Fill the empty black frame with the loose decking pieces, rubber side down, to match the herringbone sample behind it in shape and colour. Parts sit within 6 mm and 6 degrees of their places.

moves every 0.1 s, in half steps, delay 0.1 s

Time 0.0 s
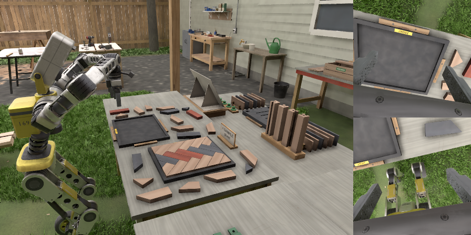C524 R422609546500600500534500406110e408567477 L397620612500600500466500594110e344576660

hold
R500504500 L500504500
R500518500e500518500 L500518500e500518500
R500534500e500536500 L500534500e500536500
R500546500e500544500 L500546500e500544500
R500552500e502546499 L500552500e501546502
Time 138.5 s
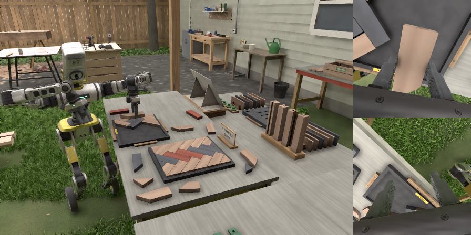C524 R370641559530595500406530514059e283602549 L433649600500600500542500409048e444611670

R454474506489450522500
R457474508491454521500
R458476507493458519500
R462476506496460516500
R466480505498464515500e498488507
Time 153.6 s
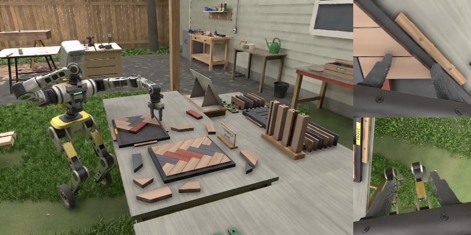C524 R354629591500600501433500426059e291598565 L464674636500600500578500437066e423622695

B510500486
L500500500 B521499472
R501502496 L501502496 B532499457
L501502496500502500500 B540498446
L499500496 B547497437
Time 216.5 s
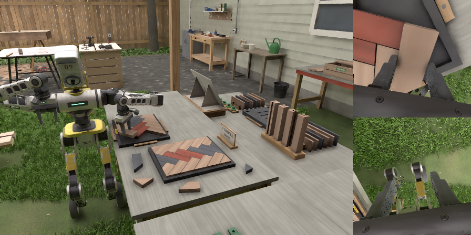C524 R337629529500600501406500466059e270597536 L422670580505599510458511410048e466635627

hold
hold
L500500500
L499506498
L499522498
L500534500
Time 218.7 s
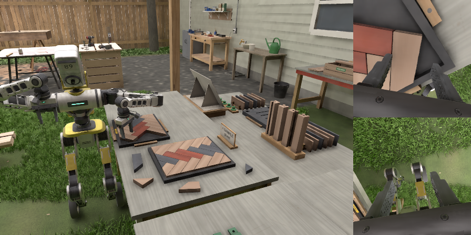C524 R337629529500600501406500466059e269597536 L426672571504600508444509417065e465634623

L550496380495550505500e486486435
L553498375495552504500e480494429
L553502375493554504500e473498426
L551504378493552504500e469498426
L546514390493548504500e466500429
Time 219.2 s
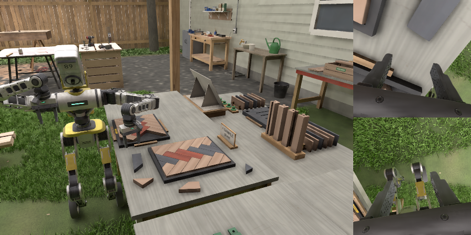C524 R337629529500600501406500466059e269597536 L440671537501600503412502453065e459631603

L540522406494542502500e465502435
L529524432496530499500e471504454
L515522458496518499500
L509514481
hold
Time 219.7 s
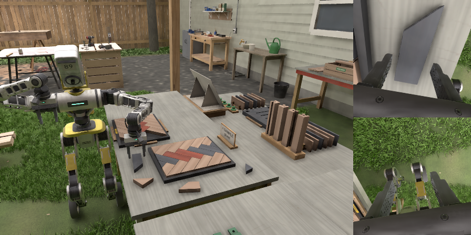C524 R337629529500600501406500466059e269597536 L447677521500600500403500476065e452632592

hold
hold
L498516501
L496530501
L498524501500502500500
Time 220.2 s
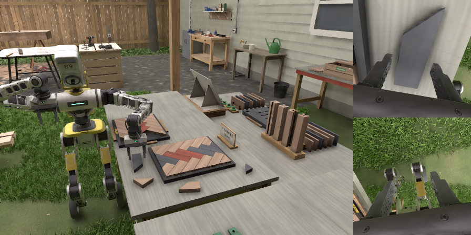C524 R337629529500600501406500466059e269597536 L446680521500600500403500476065e452634592

L500508500500502500460
L501500502500500500460
L500500500500500500460
L500500500500500500490
L500496500500500500490
L500478500500500500490
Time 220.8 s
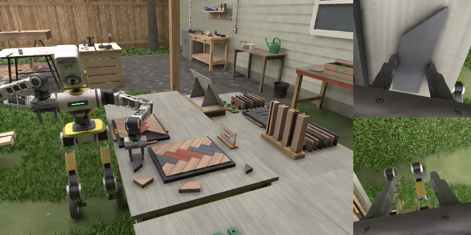C524 R337629529500600501406500466059e269597536 L446681521500600500403500477048e452634593

L501456504
L500446523501506502500
L501450549501514502500
L503462586501526504500
L503476617502534508500
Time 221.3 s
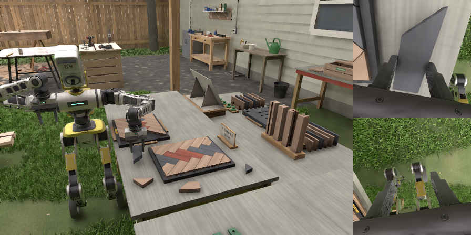C524 R337629529500600501406500466059e269597536 L447669532499600500401499488048e458630602

L506490633502538508500
L505496638502540508500
L504500636502542508500
L504502634502540508500
L502506622502536508500
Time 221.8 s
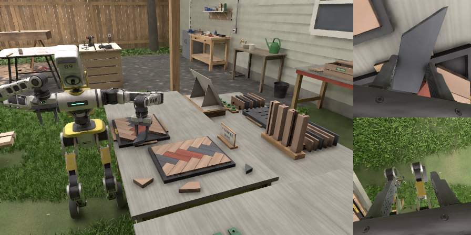C524 R337629529500600501406500466059e269597536 L449668569493600502403493525048e467632636

L502510605502530508500
L502510574502522506500
L500510546501514504500
L501506520
L502502506500502500500
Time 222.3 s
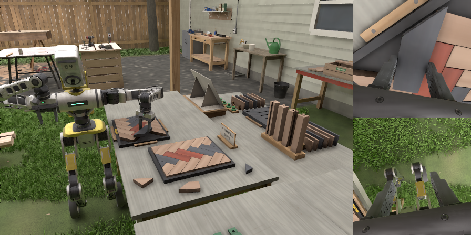C524 R337629529500600501406500466059e269597536 L449670587490599505410489542048e465631654

L500500500
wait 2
L499502498
L499508498
L499522498
L500534500
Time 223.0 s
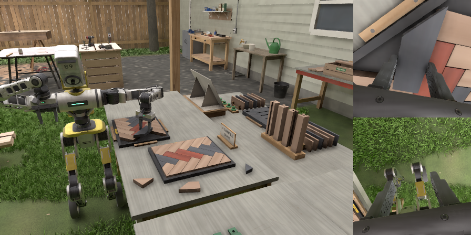C524 R337629529500600501406500466059e269597536 L449672587490599504410489542048e465631654

L499532502
L497522503
L497510503
hold
hold
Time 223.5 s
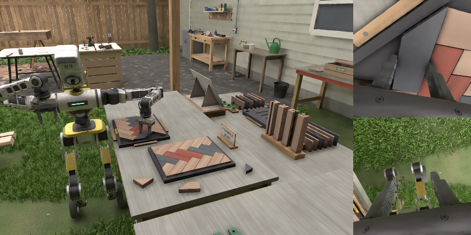C524 R337629529500600501406500466059e269597536 L449678587490599504410489542048e464632656

hold
L500500500500500500510
L500500500500500500509
hold
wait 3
L500492500
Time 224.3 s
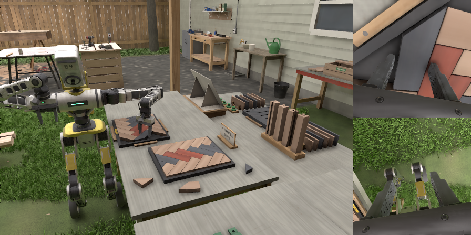C524 R337629529500600501406500466059e269597536 L449678587490599504410489542057e464632656

L500478500
L508472490500506500508
L524474473498516501500
L546480450496532499500
Re500502500 L568488423495550497500e511502428
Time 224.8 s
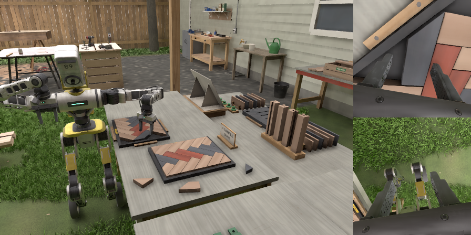C524 R337629529500600501406500466059e269597536 L454672581491599504416490554065e466632649

L582494407493560496500
L589498401492564494500
L589502401494564493500
L590502398494564493500
L584504406494560493500
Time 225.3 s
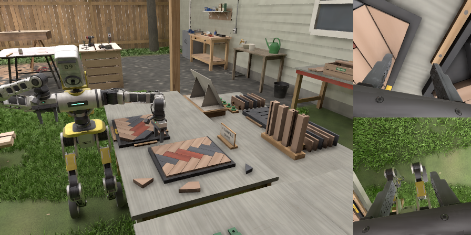C524 R337629529500600501406500466059e270598536 L477671554496600502461496592065e465632622

L575508417494554493500
L559510434496542493500
L540510456498528494500
L525508477499516496500
L512504490
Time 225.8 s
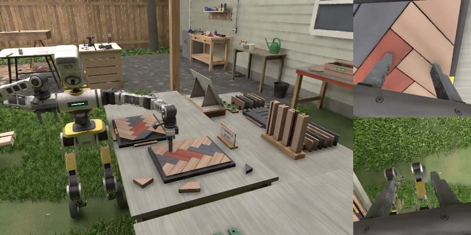C524 R337629529500600501406500466059e270598536 L491674539499600501494499600065e457630601

L503500497499502498500
hold
hold
B503500500
B510500500
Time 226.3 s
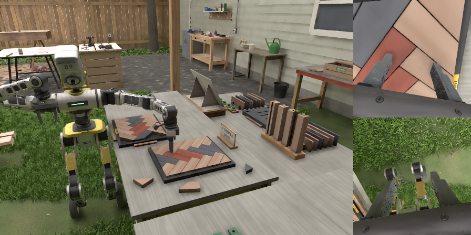C524 R337629529500600501406500466059e270598536 L491673538500600501495499600065e457630600

B521500500
B533500500
L501502498500500500500 B543500500
B552500500
B558500500
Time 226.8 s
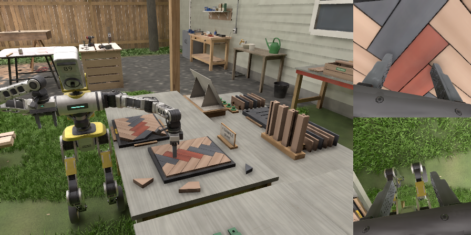C524 R344629511500600501406500466059e276598517 L498673520500600500495500600065e464630582

B562500501
L500502500 B563500501
B563500500
B560500500
B555500500
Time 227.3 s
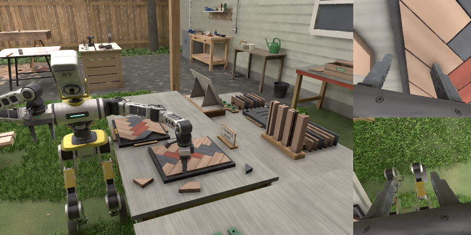C524 R356629478500600501406500466059e288598485 L510674487500600501495499600065e476630550

B548500500
B540500500
B530500500
B518500500
B507500500
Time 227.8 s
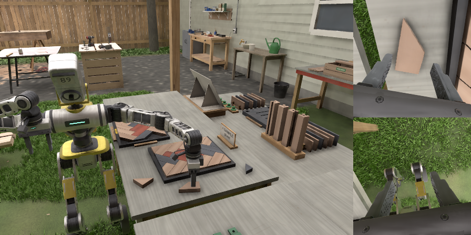C524 R363629459500600501406500466059e295598466 L517674468500600501495499600065e483630531

hold
hold
hold
hold
L502516501500498500500
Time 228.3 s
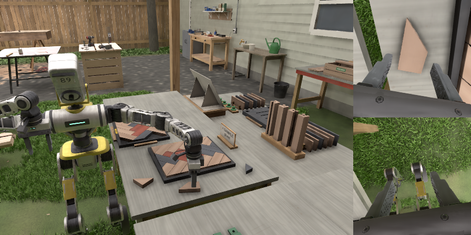C524 R363629459500600501406500466059e295598466 L517674469500600500495500600065e483630531

L505532503500496500500
L502534501
L500526500
L500516500
L500506500500500500460
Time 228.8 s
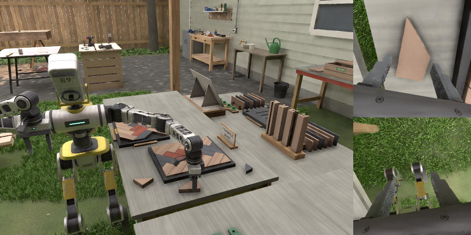C524 R363629459500600501406500466059e295598466 L517681469500600500493500600065e483633532

L500500500500500500460
L500500500500500500460
L500500500500500500490
L500496500500500500490
L500476500500500500490
L499456502500498500500
L492446515500486500500
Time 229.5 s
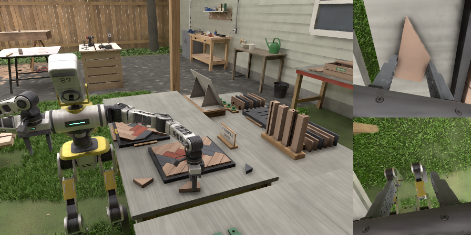C524 R363629459500600501406500466059e295598466 L517678469500600500493500600048e483631532

L484448533500470500500
L473460559502448499500
L462474579502430499500
L457490591501420498500
L455498593504418499500
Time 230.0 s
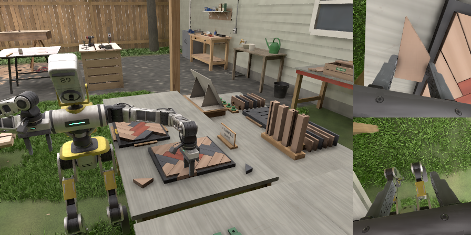C524 R363629459500600501406500466059e295598466 L510667483502600501450500587048e491631553

L455500591504418499500
L455500591503418497500
L455500591501418498500
L455500591501418498500
L455500591503418497500
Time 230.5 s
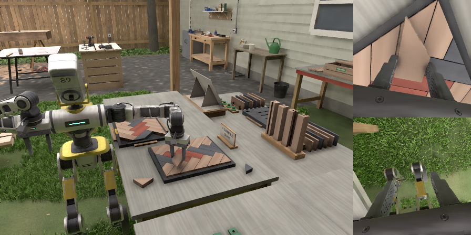C524 R363629459500600501406500466059e295598466 L498667509503600504403502526048e491632578

L457500591503418495500
L457500591501418496500
L455500591501416496500
L455502591500416494500e461498585
L457502591500420494500e451496586
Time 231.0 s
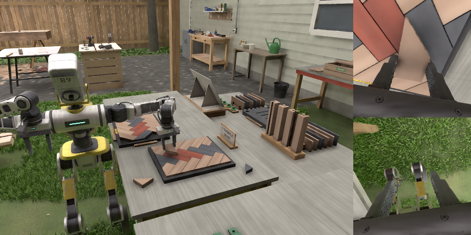C524 R363629459500600501406500466059e295598466 L486667534504600508414507450048e483630602

L460508581500428494500e445478579
L465512570501438496500e440458575
L476512548501454498500e452458551
L487510528499472498500e467472530
L495508512499488498500e485494514
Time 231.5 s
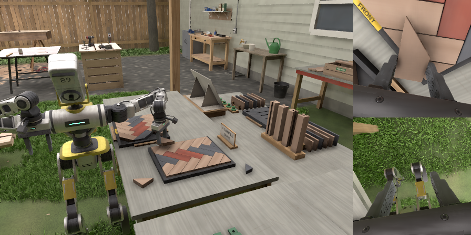C524 R363629459500600501406500466059e295598466 L478670552504599510455511411048e470622619

L497502505e496500501
hold
hold
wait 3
L501500502
hold
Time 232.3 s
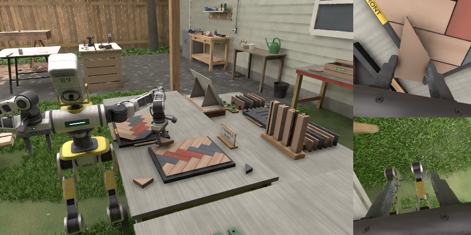C524 R363629459500600501406500466059e295598466 L477670554504599510458511410048e469622620

hold
hold
B495500500
B484500500
B469500500
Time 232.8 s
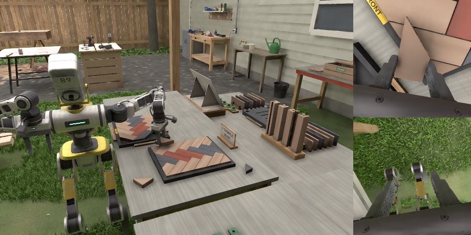C524 R363629460500600501406500466059e294598468 L477670555504599510458511410048e468622623

B456500501
B448500501
B446500500
B451500500
B460500501
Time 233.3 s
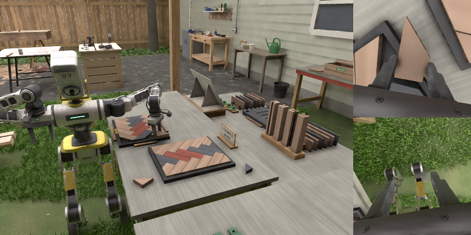C524 R354629485500600501406500466059e285598493 L468670580505599510458511410048e459622648

B474500501
B490500500
hold
hold
hold
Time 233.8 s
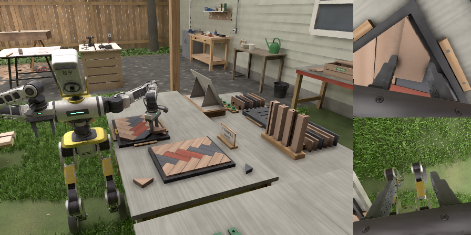C524 R351629493500600501406500465059e283598500 L465670588504599510458511410048e456622655

hold
hold
L499504498
L499510498
L498522501
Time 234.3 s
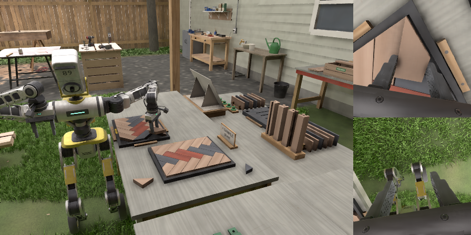C524 R351629493500600501406500465059e283598500 L465671588504599510458511410048e457622654

L499534502
L501532504
L501522504
L499510504
L499502502
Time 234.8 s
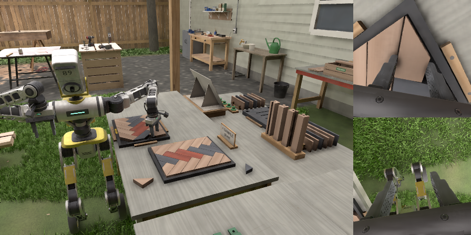C524 R351629493500600501406500465059e283598500 L465678589504599510458511410048e455621655

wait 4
L501500498
hold
hold
hold
L500500500500500500510
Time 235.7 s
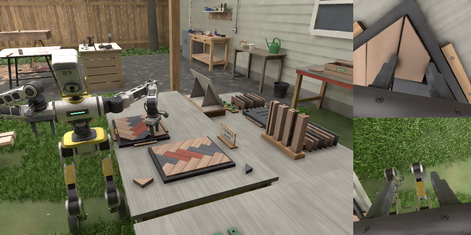C524 R351629493500600501406500465059e283598500 L465678589504599510458511410048e456621655

L500500500500500500509
hold
hold
L500492500
L500478500
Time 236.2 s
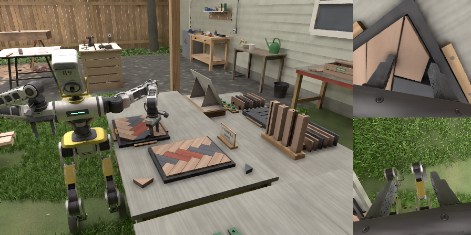C524 R351629493500600501406500465059e283598500 L465678589505599510458511410057e456621655

L511470501500498500528
L531472506500496500500
L559478513498490499500e497504503
L592486518495486497500e499508502
L612494523496482499500
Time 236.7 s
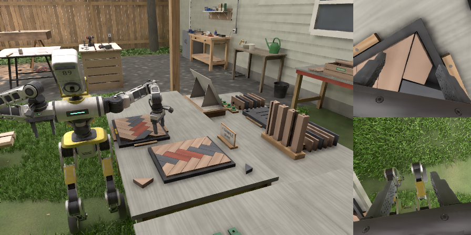C524 R351629493500600501406500465059e283598500 L478671591505600508464509407085e455622656

L618498523496482499500
L621500525497482497500
L621500525497482497500
L621500525495482497500e531512469
L620502523495482497500e535518461
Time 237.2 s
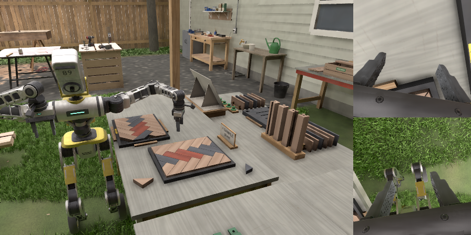C524 R351629493500600501406500465059e283598500 L511670598504600504481505402085e461622649

L618502523497482497500e542516449
L618500521497482497500e543516438
L611502519495482495500e543522432
L597510519497484497500
L581512515497488497500
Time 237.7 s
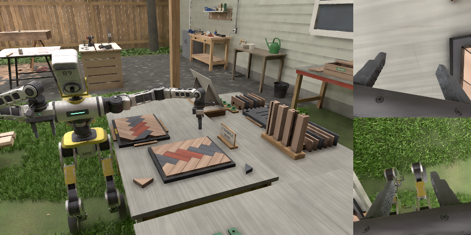C524 R351629493500600501406500465059e283598500 L541671604504600501498501400085e473628632

L557514509499492498500
L535512505499496498500
hold
hold
L502500499
